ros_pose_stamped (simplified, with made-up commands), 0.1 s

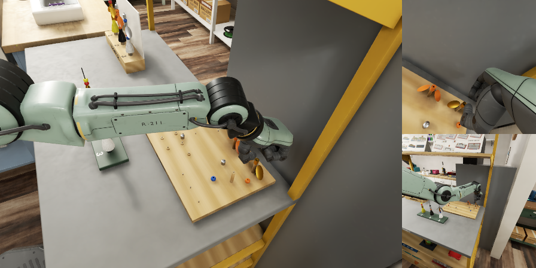R 800 -356 83, 6 -2 -100, 95 -30 6, 10, tips 22 36 128, 23 77 131, 8 52 90, -13 48 80. Base. Camera 408 -553 570, 48 51 -72, 77 -64 6
pose: {position: {x: 0.7995, y: -0.3562, z: 0.0830}, orientation: {x: 0.806, y: 0.591, z: 0.017, w: 0.024}}
gripper: {position: 0.0098}
thumb: {thumb_x: 0.0218, thumb_y: 0.0357, thumb_z: 0.1283}
index: {index_x: 0.0234, index_y: 0.0769, index_z: 0.1308}
middle: {middle_x: 0.0076, middle_y: 0.0523, middle_z: 0.0895}
ring: {ring_x: -0.0134, ring_y: 0.0483, ring_z: 0.0795}
base: {forward: 0.0000, left: 0.0000, turn_left: 0.000}

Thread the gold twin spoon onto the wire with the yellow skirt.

pose: {position: {x: 0.8005, y: -0.3559, z: 0.0821}, orientation: {x: 0.806, y: 0.591, z: 0.017, w: 0.025}}
gripper: {position: 0.0101}
thumb: {thumb_x: 0.0219, thumb_y: 0.0353, thumb_z: 0.1284}
index: {index_x: 0.0235, index_y: 0.0769, index_z: 0.1300}
middle: {middle_x: 0.0076, middle_y: 0.0529, middle_z: 0.0891}
ring: {ring_x: -0.0134, ring_y: 0.0483, ring_z: 0.0796}
base: {forward: 0.0001, left: 0.0000, turn_left: -0.001}
